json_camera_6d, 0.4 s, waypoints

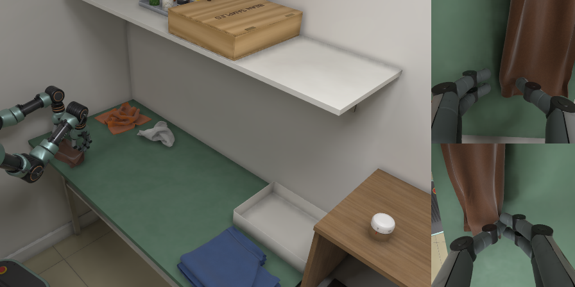R -631 23 1955, -14 69 71, 71 -43 56, 0, tips 0 -5 146, 12 4 147, -12 6 147. L -753 -36 2082, 3 84 54, -71 40 -58, 35, tips 0 27 145, 12 -25 147, -12 -25 147. Base. Camera 1243, 4 -81 -58
{"right": {"position": [-0.631, 0.023, 1.955], "rotation": [-0.691, -0.580, 0.432, 0.709, -0.427, 0.561], "gripper": 0.000, "thumb": [0.000, -0.005, 0.146], "index": [0.012, 0.004, 0.147], "middle": [-0.012, 0.006, 0.147]}, "left": {"position": [-0.753, -0.036, 2.082], "rotation": [0.703, 0.364, -0.611, -0.710, 0.398, -0.581], "gripper": 0.035, "thumb": [0.000, 0.027, 0.145], "index": [0.012, -0.025, 0.147], "middle": [-0.012, -0.025, 0.147]}, "base": [0.000, 0.000, 0.000]}

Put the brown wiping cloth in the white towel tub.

{"right": {"position": [-0.631, 0.023, 1.955], "rotation": [-0.691, -0.580, 0.432, 0.709, -0.427, 0.561], "gripper": 0.000, "thumb": [0.000, 0.004, 0.142], "index": [0.012, -0.004, 0.144], "middle": [-0.012, -0.001, 0.144]}, "left": {"position": [-0.754, -0.021, 2.093], "rotation": [0.698, 0.386, -0.603, -0.715, 0.393, -0.578], "gripper": 0.033, "thumb": [0.000, 0.026, 0.145], "index": [0.012, -0.024, 0.146], "middle": [-0.012, -0.025, 0.147]}, "base": [0.000, 0.000, 0.000]}
